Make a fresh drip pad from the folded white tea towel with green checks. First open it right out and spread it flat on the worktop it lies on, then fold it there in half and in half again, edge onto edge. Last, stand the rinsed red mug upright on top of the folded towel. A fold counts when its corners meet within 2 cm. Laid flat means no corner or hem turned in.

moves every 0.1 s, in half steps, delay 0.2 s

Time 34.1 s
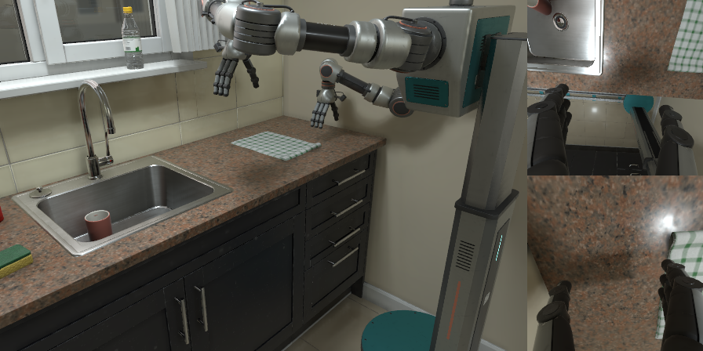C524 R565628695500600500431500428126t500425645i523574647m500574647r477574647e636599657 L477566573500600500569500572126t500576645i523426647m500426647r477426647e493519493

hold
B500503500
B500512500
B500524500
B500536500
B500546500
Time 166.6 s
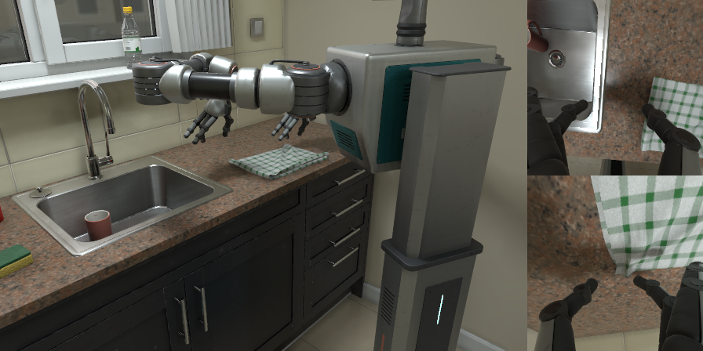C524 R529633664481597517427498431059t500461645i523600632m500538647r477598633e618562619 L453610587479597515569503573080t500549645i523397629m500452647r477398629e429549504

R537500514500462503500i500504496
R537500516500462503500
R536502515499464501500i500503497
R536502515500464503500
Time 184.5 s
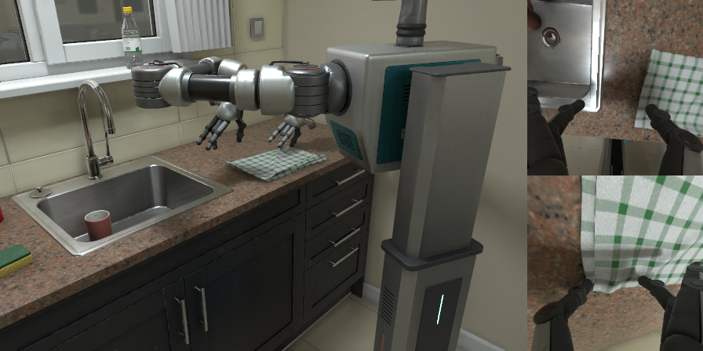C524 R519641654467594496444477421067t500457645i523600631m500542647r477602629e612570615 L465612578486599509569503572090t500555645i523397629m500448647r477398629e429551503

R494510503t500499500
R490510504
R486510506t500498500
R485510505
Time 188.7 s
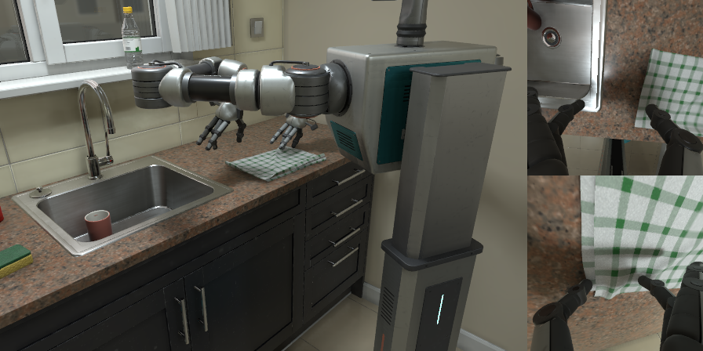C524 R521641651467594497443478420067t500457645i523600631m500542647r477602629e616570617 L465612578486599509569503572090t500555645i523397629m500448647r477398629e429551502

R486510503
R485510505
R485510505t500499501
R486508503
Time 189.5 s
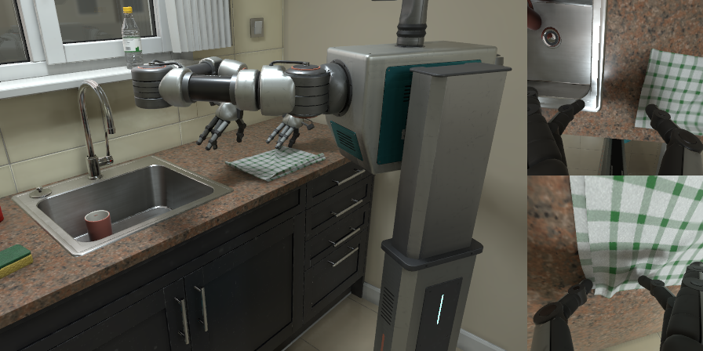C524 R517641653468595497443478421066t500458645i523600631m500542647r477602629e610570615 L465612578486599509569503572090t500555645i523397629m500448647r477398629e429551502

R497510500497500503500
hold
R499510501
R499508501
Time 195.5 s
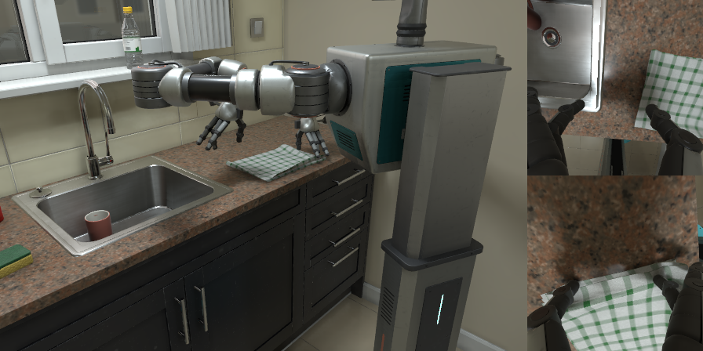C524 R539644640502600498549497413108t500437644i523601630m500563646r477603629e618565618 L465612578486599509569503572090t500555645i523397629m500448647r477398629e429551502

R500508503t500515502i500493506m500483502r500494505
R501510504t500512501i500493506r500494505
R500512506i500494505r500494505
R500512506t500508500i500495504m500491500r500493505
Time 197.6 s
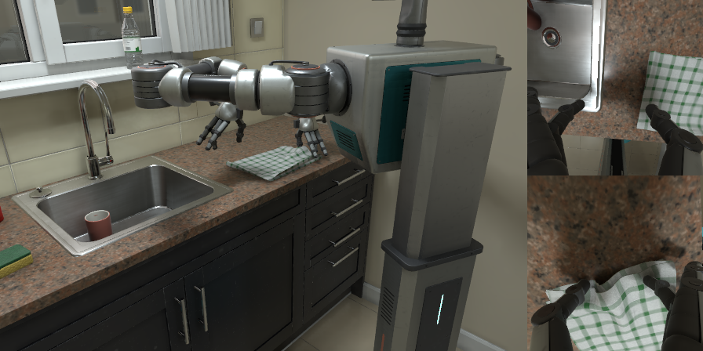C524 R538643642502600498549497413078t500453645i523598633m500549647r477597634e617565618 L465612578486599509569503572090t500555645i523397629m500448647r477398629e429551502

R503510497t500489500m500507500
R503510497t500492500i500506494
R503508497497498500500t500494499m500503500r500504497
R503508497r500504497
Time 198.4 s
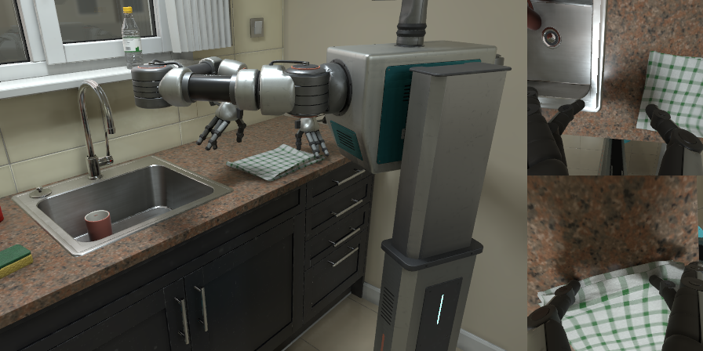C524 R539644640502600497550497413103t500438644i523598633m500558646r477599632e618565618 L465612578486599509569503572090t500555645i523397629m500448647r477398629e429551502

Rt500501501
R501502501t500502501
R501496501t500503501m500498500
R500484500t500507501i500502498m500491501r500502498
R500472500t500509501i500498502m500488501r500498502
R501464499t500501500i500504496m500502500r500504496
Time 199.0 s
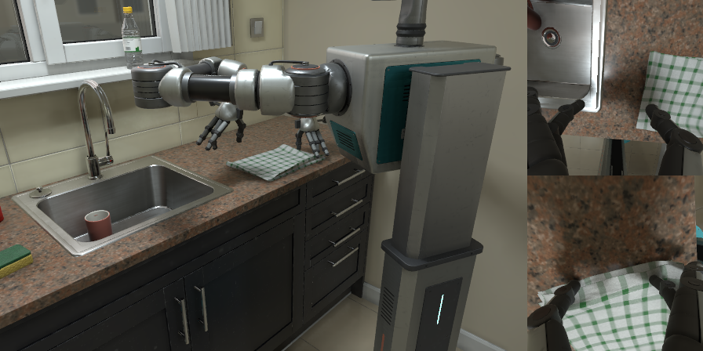C524 R539642640502600497550496414098t500440645i523598633m500556647r477598633e619564618 L465613578486599509569503572090t500555645i523397629m500448647r477398629e429551502

R501458499i500506495m500501500e504468504
R500468500501532499500t500502499m500496499
R499488501503576497500t500509500m500490500
R499498501503598497500t500513500m500489500
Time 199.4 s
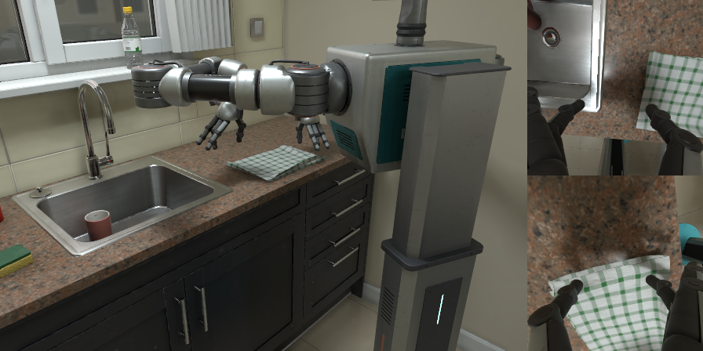C524 R539634640502600497542497409091t500442645i523600631m500552647r477598633e619559619 L465612578486599509569503572090t500555645i523397629m500448647r477398629e429551502

R500500500500604497500t500512500m500495500e500502500
R503502500500606497500m500495500
R501500501503606497500t500506500e499498501
R500500500503604497500t500496500i500499500m500495499r500504496
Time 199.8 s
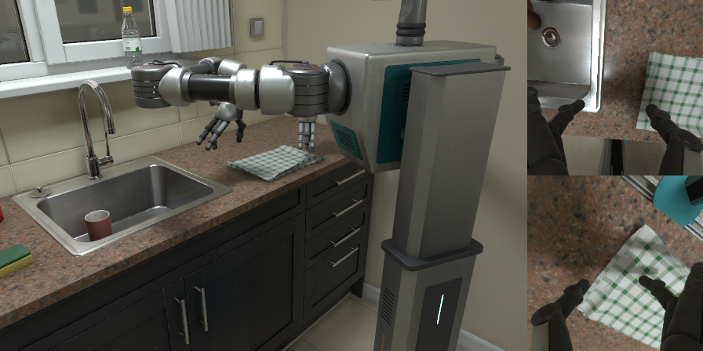C524 R539634640502600497466497406070t500455645i523603629m500542647r477598633e620560619 L465613578486599509569503572090t500555645i523397629m500448647r477398629e429551502

R500500500501604496500t500496500i500500499m500499500r500505496
R500500500501606496500t500501500e501498499
R500502500503604497500i500502498m500497500r500504496
R489502512506582500500t500501500i500504497m500501500
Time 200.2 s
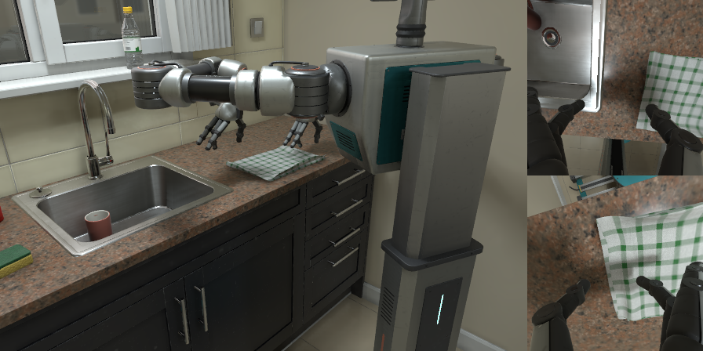C524 R539634640502600497409501459068t500453645i523599632m500540647r477600632e619560619 L465612578486599509569503572090t500555645i523397629m500448647r477398629e429551502

R476504527508554500500m500501500r500502498
R467504535511538500500t500503500r500502498
R465506536513532501500
R465506536513532501500e454500484
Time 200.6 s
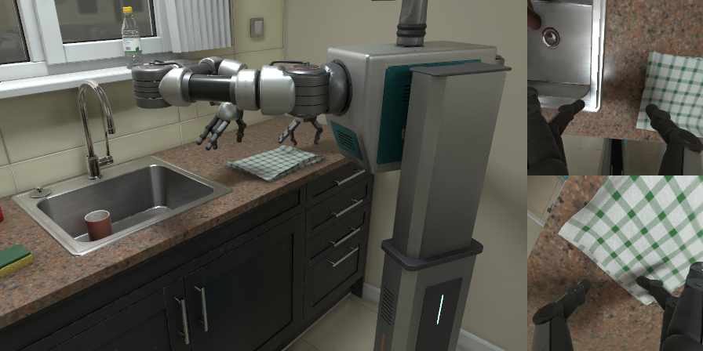C524 R535635645502600502400502506066t500455645i523602630m500540647r477599632e614561618 L465612578486599509569503572090t500555645i523397629m500448647r477398629e429551503

R468504536514532500500
R467504537516532501500r500503498
R465506536516530501500
R471504530511526500500r500504496
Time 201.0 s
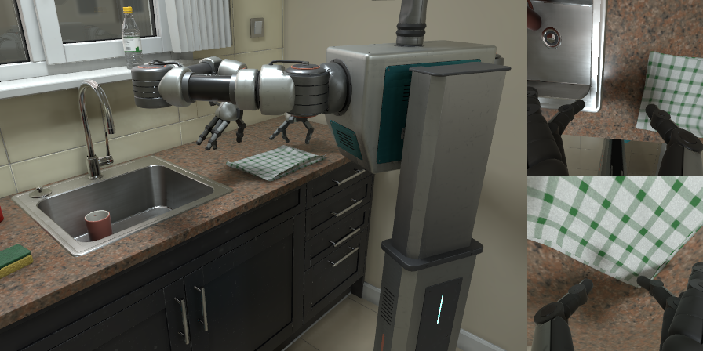C524 R528636653503599511405500531064t500458645i523603629m500540647r477598633e603562613 L465613578486599509569503572090t500555645i523397629m500448647r477398629e429551503

R479502522508518500500r500503497
R487502513506510500500
hold
R500500500501500501500
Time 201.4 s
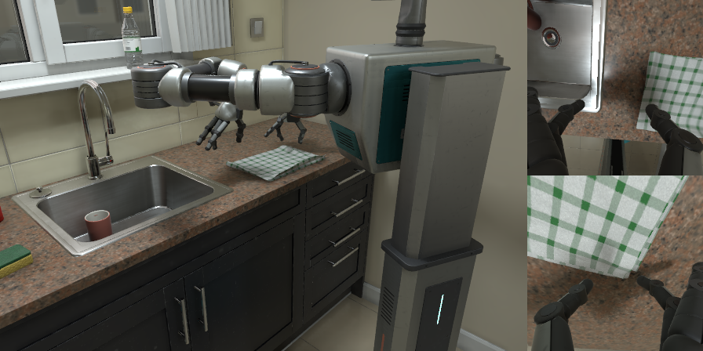C524 R523637658505599516411498545064t500458645i523603629m500540647r477602630e594564608 L465613578486599509569503572090t500555645i523397629m500448647r477398629e429551503

hold
hold
hold
hold
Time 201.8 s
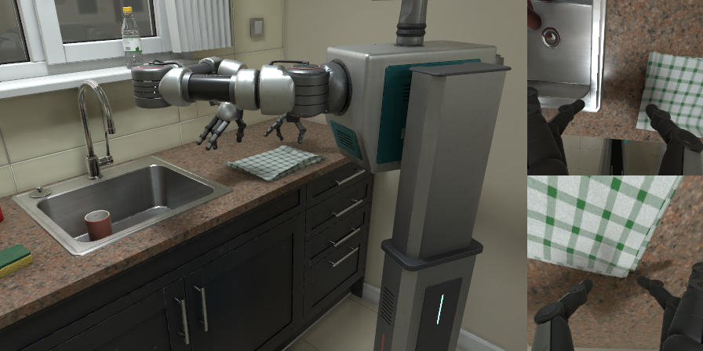C524 R523637658505598517411497545064t500458645i523603629m500540647r477602629e594564608 L465613578486599509569503572090t500555645i523397629m500448647r477398629e429551502

hold
R499500499
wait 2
R500518500
R500536500500502500500
R501536499
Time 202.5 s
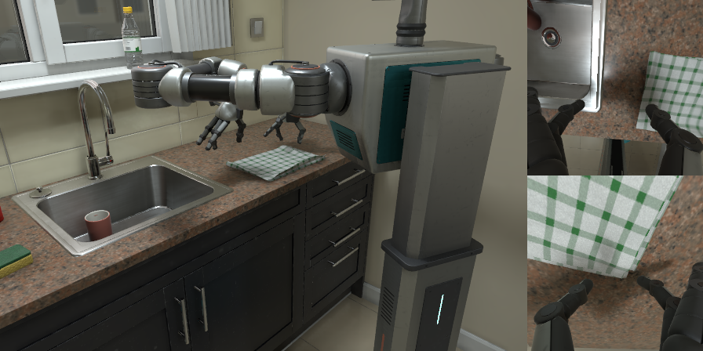C524 R522638658505598517411497545064t500458645i523603629m500540647r477602629e594565608 L465613578486599509569503572090t500555645i523397629m500448647r477398629e429551502

R503526500
R501518501
R500512500
R500512500
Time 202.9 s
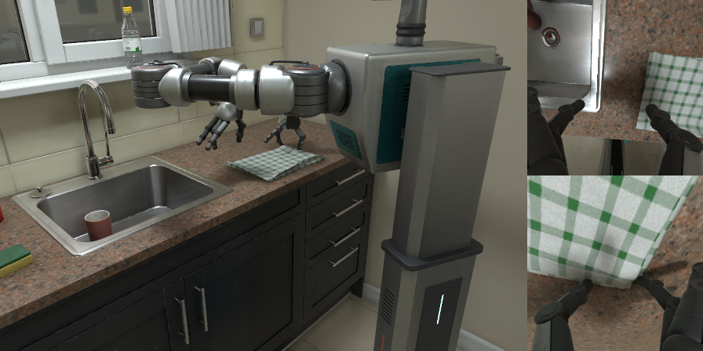C524 R523644658505598517411497545064t500458645i523603629m500540647r477602629e592568606 L465612578486599509569503572090t500555645i523397629m500448647r477398629e429551502

hold
hold
R497512503500504503500t500501500m500499500
R497512503500508503500t500504500i500498501m500494499r500499501
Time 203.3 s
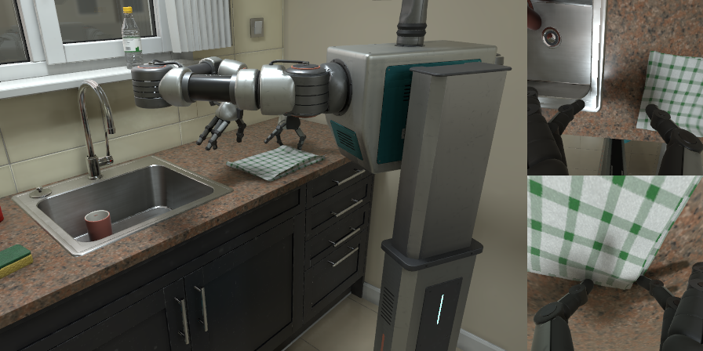C524 R523644658506598517411498545063t500459645i523603629m500540647r477602629e592568606 L465612578486599509569503572090t500555645i523397629m500448647r477398629e429551502

R496510504501510501500t500508500i500495504m500488499r500495504
R494510506503508503500t500512499i500494505m500484497r500494505
R493510504501508504500t500513499i500494505m500487498r500494505
R494510506500508503500t500502501i500504497m500506501r500504497
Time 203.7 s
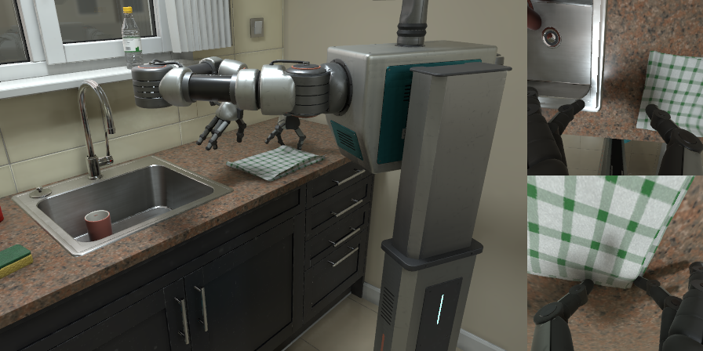C524 R523644658507598516414498550051t500461644i523599632m500530645r477599632e589569604 L465612578486599509569503572090t500555645i523397629m500448647r477398629e429551503

R494510506501508501500t500498501m500511502
R496510504503508503500
Rt500497501
R496512501500502503500
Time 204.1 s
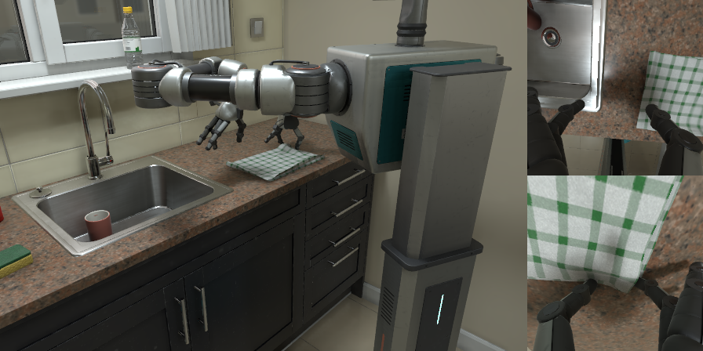C524 R522644659508598516417498555053t500464644i523602630m500534646r477602630e587569602 L465612578486599509569503572090t500555645i523397629m500448647r477398629e429551502

Rt500497501
R497512500
hold
Rt500497501
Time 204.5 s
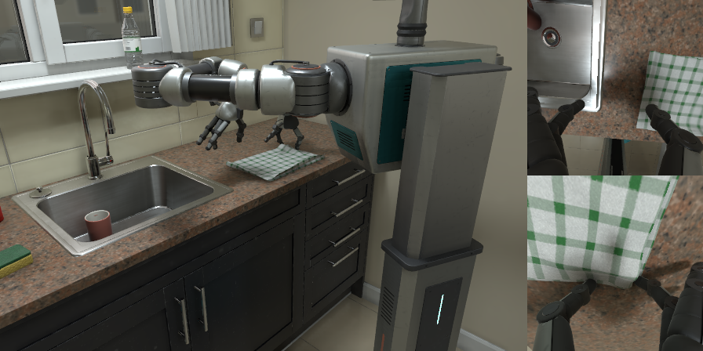C524 R522644659508598516417498556055t500463645i523602630m500536646r477603629e586569601 L465612578486599509569503572090t500555645i523397629m500448647r477398629e429551502

R497510500 L502504507499500501500
R497504500 L511516538493500504500
R499496501 L522528572487498504500
R500486506t500498501 L528534589485498505500
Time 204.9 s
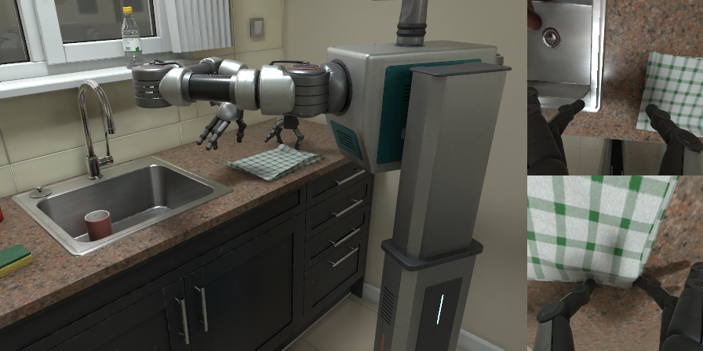C524 R522643659508598516417497556056t500462645i523602630m500536646r477603629e586569602 L466614581484598507569506572090t500555645i523397629m500448647r477398629e430551507

R500478506501498501500t500497500m500503500 L530534587483498506500
R500480500500486500500t500493499m500509500e510480513 L530534584486498506500
R500486497500474497500t500488499m500514500 L528536580486498506500
R499492499501470496500 L524544570489500506500
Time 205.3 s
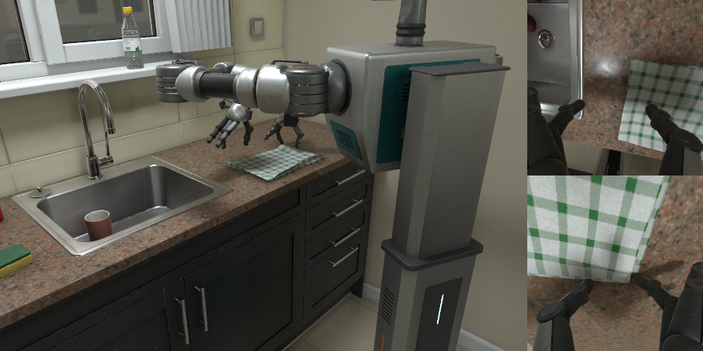C524 R522640660507598517415497552063t500458645i523602630m500539646r477603629e589566604 L472621600481598494567517572090t500555645i523397629m500448647r477398629e441554532

R497494500500470497500 L518552556492500506500
R499494501500468497500 L509552534
R499494501501468496500 L503544511500500500500
R497494497501468496500 L499526499
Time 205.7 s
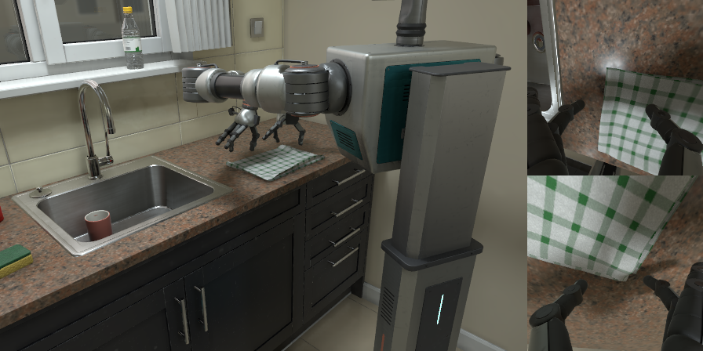C524 R521639660505598519405499531083t500449645i523602630m500550646r477603629e592565606 L476632612478597486566525571090t500555645i523397629m500448647r477398629e452560546

R497494497500470497500
R499494499500470497500
R500494503500468497500
R500494503500468497500
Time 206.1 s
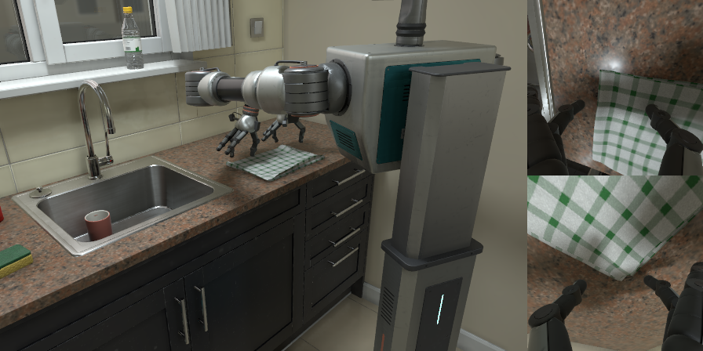C524 R521637659503598520400502507084t500448645i523602630m500550646r477603629e594564608 L475635612478597487566524571090t500555645i523397629m500448647r477398629e453561546

R500494500501472499500e510488510
R499496499501482499500
hold
hold
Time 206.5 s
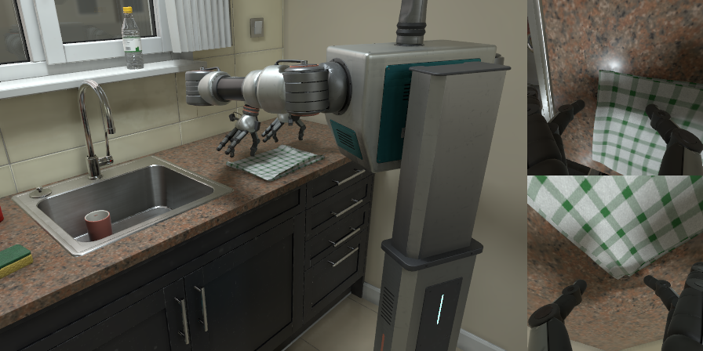C524 R521636660501598521401504487084t500448645i523602630m500550646r477603629e596562609 L475635612478597487566524571090t500555645i523397629m500448647r477398629e453561546

hold
hold
L501500499
hold
hold
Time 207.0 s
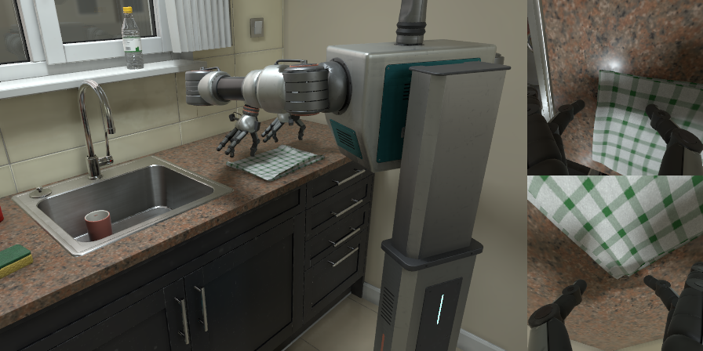C524 R521636660501598521401504487084t500448645i523602630m500550646r477603629e596562609 L475635612478597487566524571090t500555645i523397629m500448647r477398629e453561546

L500500500
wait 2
R493514499 L503504497
R489526497 L504508496
R491528497 L503512497
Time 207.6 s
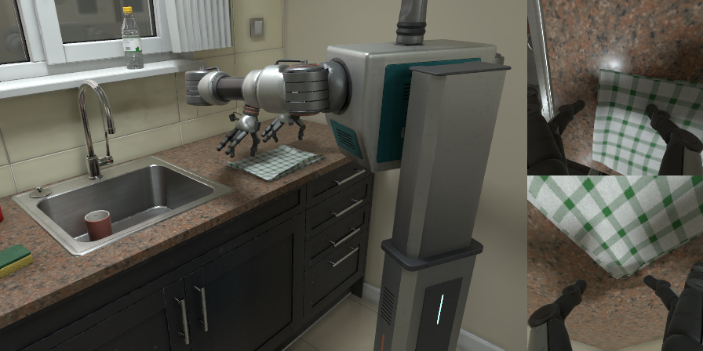C524 R520637660501598521401503487084t500448645i523602630m500550646r477603629e595563608 L476635611478597487566524571090t500555645i523397629m500448647r477398629e452561546

R499524499 L501514499
R504516499 L500514500
R506510497 L501512501
R504508496 L500510500
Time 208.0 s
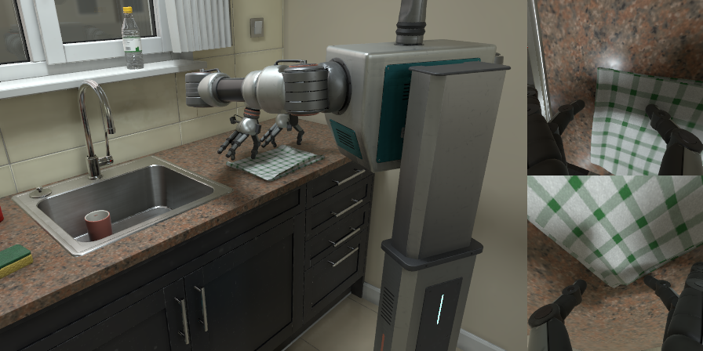C524 R519642659501598521401504487084t500448645i523602630m500550646r477603629e593566607 L476638611478597487566524571090t500555645i523397629m500448647r477398629e453563546

R503510497 L500510500
R500510500 L500510500
R500508500 L499510499
L497508497
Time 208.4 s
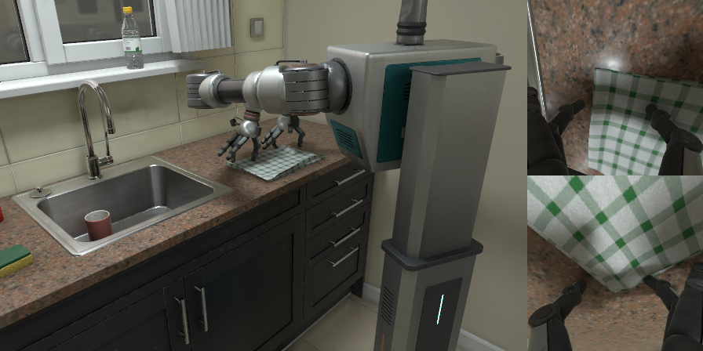C524 R520643659500598521401503487084t500448645i523602630m500550646r477603629e594567607 L476640611478597487566524571089t500555645i523397629m500448647r477398629e453564546

Rm500501501 L494508494
L491508494
L490506493
L490506493
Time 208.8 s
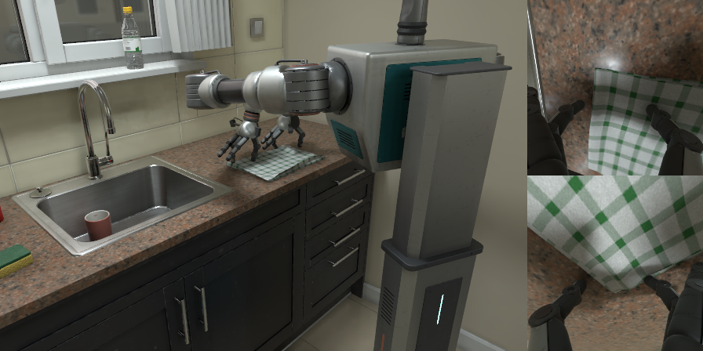C524 R520644658500598521401502487084t500449645i523602630m500550646r477603629e594567608 L476640610479597488566523571091t500556645i523397629m500448647r477398629e452564545

L489506495t500498501
L489506495
Rm500501501 L489506495t500497501
Lt500496501
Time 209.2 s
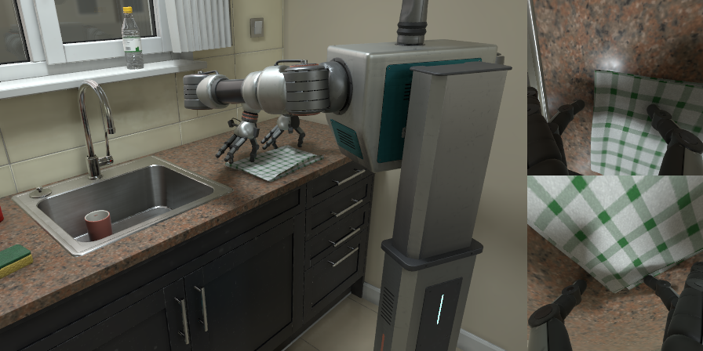C524 R520644658499598521401502487084t500448645i523602630m500550646r477603629e594567608 L474640609479597488566523571092t500557645i523397629m500448647r477398629e451564544

L494508497t500495501
Lt500494501
Rm500502500
hold
L493508496t500494500
L490508493
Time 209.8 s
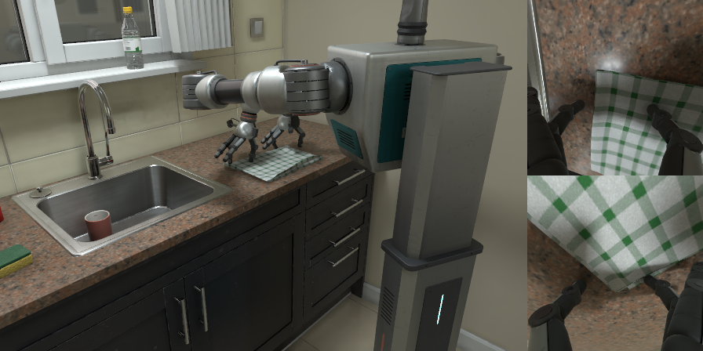C524 R520643658499598521401502487084t500448645i523602630m500550647r477603629e594567608 L474640609479597488566523571091t500557645i523397629m500448647r477398629e450564543

L490508493t500494500
L489506495
L489506495
L489506495
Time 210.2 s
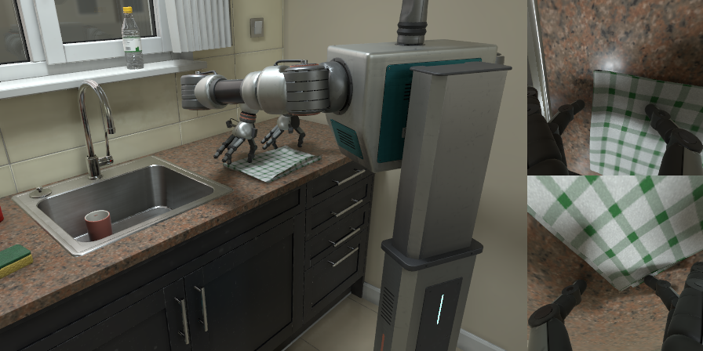C524 R520644658499598521401502487084t500448645i523602630m500550646r477603629e594567608 L473640608479597488566523571088t500554645i523397629m500448647r477398629e449564542

L489506495t500497501
L490506493
L491506494t500497501
Lt500497501
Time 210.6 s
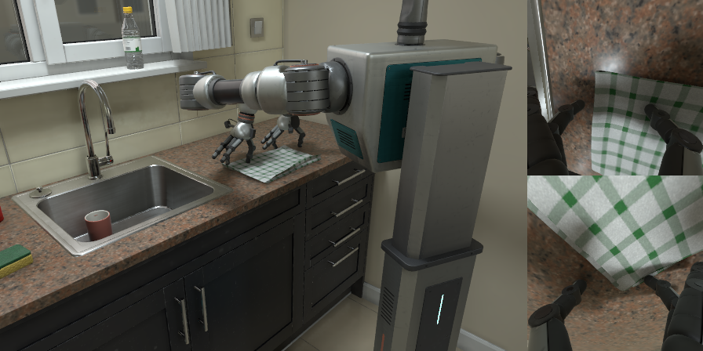C524 R520644658499598521401502487084t500448645i523602630m500550646r477603629e594567608 L471640607479597488566523571089t500554645i523397629m500448647r477398629e448563541

Rm500502501
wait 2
R499510501 L496506499t500497500
R499512501 L496504499
L494504497
L490504496t500498500
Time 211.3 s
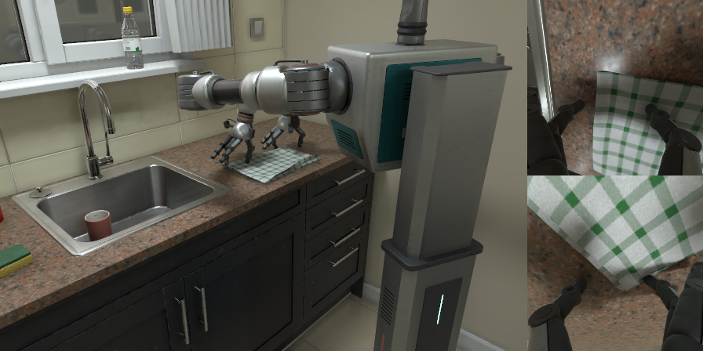C524 R520643658499598521401502487084t500448645i523602630m500550647r477603629e594567608 L471640606479597488566523571089t500554645i523397629m500448647r477398629e448563541

L490504496t500499500
L491504494
L491504494t500499500
Rm500503500 L490504496t500499500
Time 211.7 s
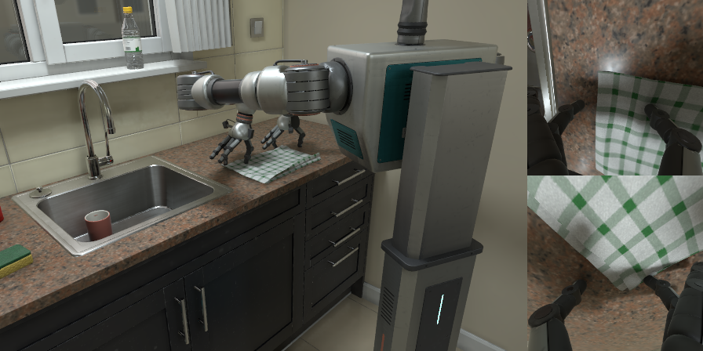C524 R520644658499598521401502486084t500448645i523602630m500550647r477603629e595567608 L469640605479597488566524571088t500554645i523397629m500448647r477398629e447563539

hold
hold
Lt500499500
Lt500500501
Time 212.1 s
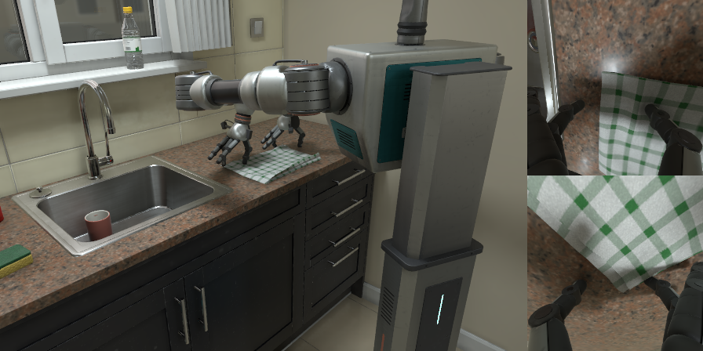C524 R520644659499598521401502486084t500448645i523602630m500550646r477603629e595567608 L468640604478597487566524571089t500554645i523397629m500448647r477398629e446563539

Rm500503501 L499502501t500500501
R500502500 L499496501t500501500
R499494501 L499492501
R494484503 L499486501
R494472503m500499500 L500474500
R496458501500496500500t500503500m500497500 L499450496
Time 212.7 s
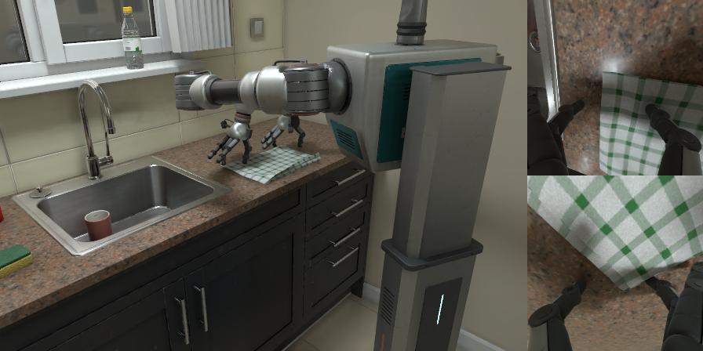C524 R520643659500598521401503487087t500448645i523602630m500553647r477603629e594566607 L468639604478597487566524571089t500555645i523397629m500448647r477398629e446562538

R496452501500490503500t500506500i500498502m500491500r500498502 L496432490503500500500
R497466503499482507500t500499500i500500499m500498499r500500499e526474519 L488444480507500498500
R496486499496472510500t500502501i500500499m500496500r500499500 L481466471508500497500e468476455
R496496499497466511500t500497500i500502498m500503500r500502498 L478476468508502497500
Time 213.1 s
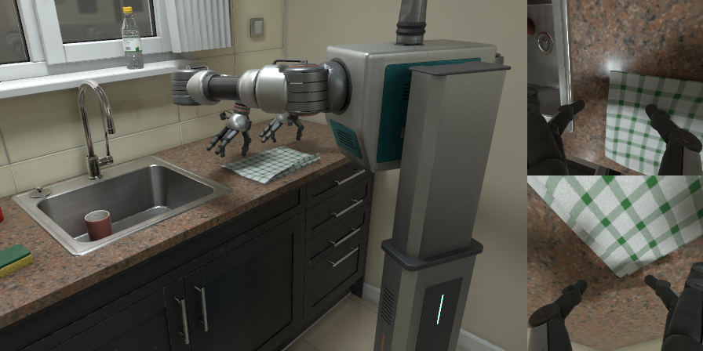C524 R519634659497598521402501481079t500451645i523602630m500548647r477602630e597561610 L467628603478597489566523571090t500555645i523397629m500448647r477398629e442557534

R496498499497466511500i500502498m500502500r500502498 L480478466507502496500
R497500497497466511500 L480480466507500496500
R496498499497466514500r500504496 L480478466508500497500
R496498499496466513500r500503498 L480478466508500497500
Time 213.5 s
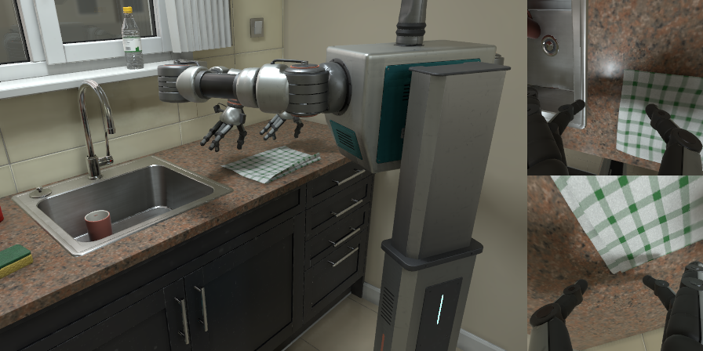C524 R517633659485597517410493458082t500449645i523599632m500549647r477599632e604561614 L463622595481598496568516572090t500555645i523397629m500448647r477398629e436553523

R496498499497466511500i500503498 L478478468508500497500
R496498499497468511500r500504497 L478478468508502497500
R496498499496466513500i500504496r500502498 L480478466508502497500
R496498499499466513500 L480478466508500497500
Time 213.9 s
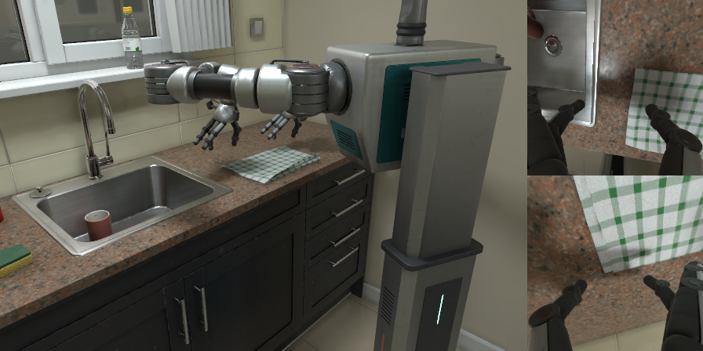C524 R516632658472596509425484436083t500449645i523599632m500550647r477601631e609563615 L458617588483598503568510573090t500555645i523397629m500448647r477398629e431552511

R497498500497470511500i500502498r500501499 L481480471508500497500
R497498500499482507500 L488488480
R499500499500494503500
hold
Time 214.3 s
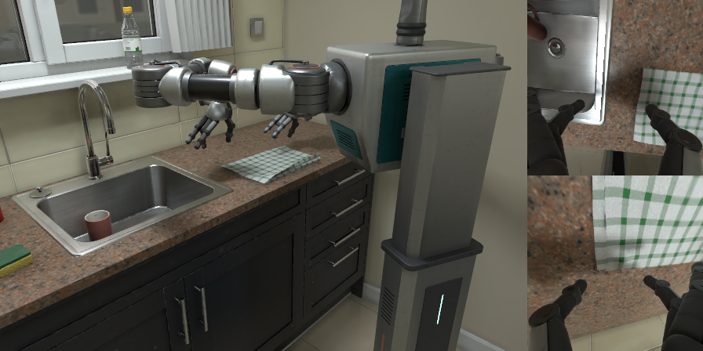C524 R515632658463593500443477421083t500449645i523602629m500550647r477601631e611565616 L454613582485598510569504573090t500555645i523397629m500448647r477398629e428551500

hold
hold
hold
R528502511507488496500
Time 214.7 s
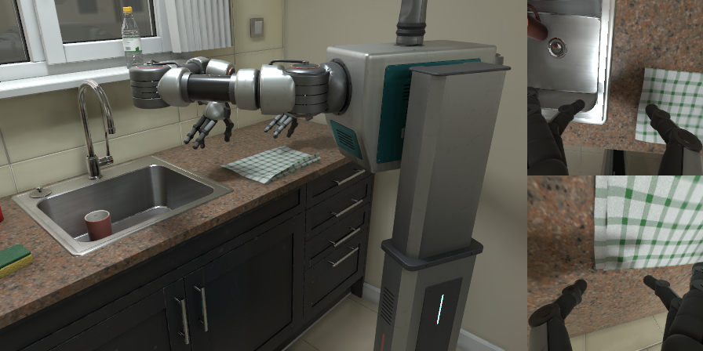C524 R515632658463593499444477420083t500449645i523603629m500550647r477601630e611565616 L454613581485598509569504573090t500555645i523397629m500448647r477398629e428551500

R556502523513474493500e538486515
R567502529514470491500
R566502527514472491500
R561504523513472493500
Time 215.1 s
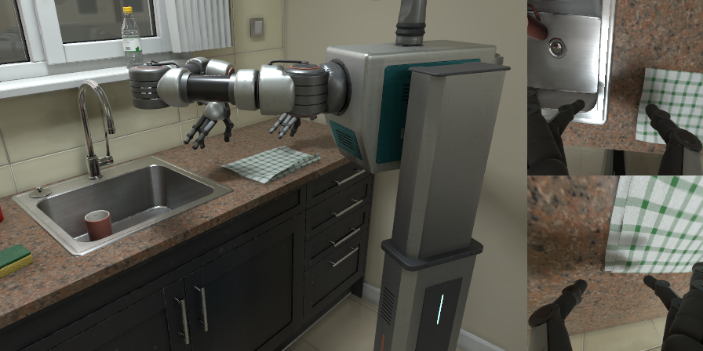C524 R523632661466594501454484413083t500449645i523603629m500550647r477601630e618563618 L454613581485598509569504573090t500555645i523397629m500448647r477398629e428551500

R554506522511470494500
R546510519510468498500
R540512516504468501500
R534512514503468503500
